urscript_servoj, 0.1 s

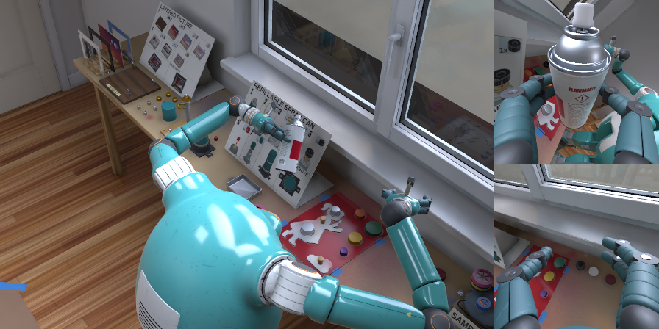R joints 61 68 -36 126 47 -60 138, 557 -155 307, 78 36 -51, 43 -90 0, 75, tips 0 -47 146, 12 46 147, -12 45 146. L joints 28 61 1 91 137 -72 65, 479 268 283, 22 -97 -15, -65 -25 71, 59, tips 0 38 145, 12 -37 147, -12 -38 147. Torso joints 465. Base. Camera -557 -831 1562, 45 58 -68, 78 -62 -1
servoj([1.0700, 1.1923, -0.6267, 2.1958, 0.8157, -1.0550, 2.4023]) # right
rq_move(103) # right
set_thumb([0.000, -0.047, 0.146]) # right
set_index([0.012, 0.046, 0.147]) # right
set_middle([-0.012, 0.045, 0.146]) # right
servoj([0.4859, 1.0594, 0.0112, 1.5823, 2.3860, -1.2601, 1.1322]) # left
rq_move(136) # left
set_thumb([0.000, 0.038, 0.145]) # left
set_index([0.012, -0.037, 0.147]) # left
set_middle([-0.012, -0.038, 0.147]) # left
set_torso([0.465])
set_base([0.000, 0.000, 0.0000])

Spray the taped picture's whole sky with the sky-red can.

servoj([1.0766, 1.1764, -0.6262, 2.2297, 0.7489, -1.1462, 2.4825]) # right
set_thumb([0.000, -0.046, 0.145]) # right
servoj([0.3053, 1.0706, 0.1633, 1.6199, 2.3940, -1.2038, 1.0270]) # left
rq_move(166) # left
set_thumb([0.000, 0.004, 0.134]) # left
set_index([0.012, -0.009, 0.139]) # left
set_middle([-0.012, -0.008, 0.140]) # left
